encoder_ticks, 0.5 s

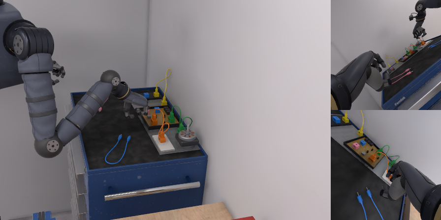R joints -10 18 14 133 11 -86 17, 418 -345 99, 7 -1 -100, 95 -31 7, 11, tips 17 28 107, 17 66 108, 6 44 74, -10 40 66, -21 39 60. L joints -30 36 -8 129 101 -21 -76, 367 114 123, 50 -55 -67, -45 50 -74, 8, tips 17 -30 106, 18 -64 108, 6 -43 74, -10 -40 66, -21 -39 60. Torso joints 894. Base. Camera -522 -1375 841, 65 61 -45, 70 -71 6
1940,2250,2209,3562,2176,1066,2242,11,17,28,107,17,66,108,6,44,74,-10,40,66,-21,39,60,1710,2459,1959,3517,3198,1804,1182,8,17,-30,106,18,-64,108,6,-43,74,-10,-40,66,-21,-39,60,894,0,0,2048

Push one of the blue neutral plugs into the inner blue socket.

1810,2163,2300,3578,2177,1196,2517,11,17,28,107,17,66,108,7,44,73,-10,40,66,-22,39,59,1709,2457,1961,3515,3201,1801,1178,9,17,-30,107,17,-64,108,6,-43,74,-10,-40,66,-21,-39,60,895,0,0,2048
